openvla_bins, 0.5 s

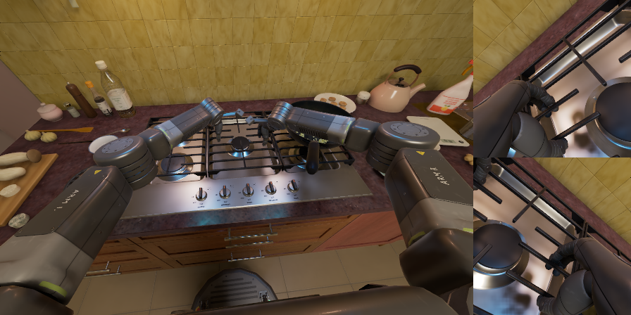R 120 -84 773, -1 67 74, -10 -74 66, 38, tips 16 18 124, 24 73 125, 6 70 125, -10 43 56, -22 42 51. L -85 -105 789, -1 67 75, 10 74 -66, 41, tips 16 -18 124, 24 -74 125, 7 -73 125, -10 -43 56, -22 -42 51. Base. Head -6 48. Camera 556, 0 -66 -75

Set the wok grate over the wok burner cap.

128 127 128 128 128 128 61 128 124 129 128 130 129 128 130 129 128 128 128 128 128 128 128 127 128 128 128 128 68 128 131 129 128 127 128 129 126 129 128 128 128 128 128 128 128 128 128 128 128
